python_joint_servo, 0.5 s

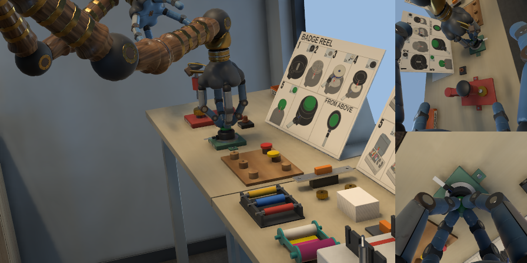R joints -22 40 -19 58 12 -96 44, 701 144 68, 0 0 -100, 100 -9 0, 14, tips 0 -16 177, 18 -2 178, 1 17 177, -18 0 178. L joints 60 27 -29 97 76 -111 24, 634 401 297, 30 -78 -56, -93 -38 3, 195, tips 0 110 179, 110 0 179, 0 -110 179, -110 0 179. Torso joints 473. Camera 138 -1574 621, 26 92 -30, 95 -30 -11
right.servo_j([-0.390, 0.693, -0.329, 1.011, 0.210, -1.675, 0.762])
right.gripper.move(0.014)
right.move_thumb(0.000, -0.016, 0.177)
right.move_index(0.018, -0.002, 0.178)
right.move_middle(0.001, 0.017, 0.177)
right.move_ring(-0.018, 0.000, 0.178)
left.servo_j([1.053, 0.469, -0.499, 1.685, 1.332, -1.931, 0.427])
left.gripper.move(0.195)
left.move_thumb(0.000, 0.110, 0.179)
left.move_index(0.110, 0.000, 0.179)
left.move_middle(0.000, -0.110, 0.179)
left.move_ring(-0.110, 0.000, 0.179)
torso.move(0.473)

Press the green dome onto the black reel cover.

right.servo_j([-0.393, 0.695, -0.327, 0.983, 0.211, -1.651, 0.759])
right.gripper.move(0.000)
right.move_thumb(0.000, -0.009, 0.173)
right.move_index(0.005, 0.000, 0.171)
right.move_middle(0.000, 0.005, 0.171)
right.move_ring(-0.005, 0.000, 0.171)
